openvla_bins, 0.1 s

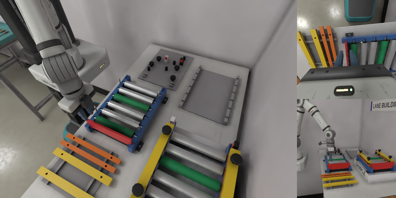R -227 57 621, 3 63 78, 45 -70 55, 20. Base. Camera 1501, -3 -63 -78

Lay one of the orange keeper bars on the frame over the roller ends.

129 144 123 128 128 128 46 128 128 128
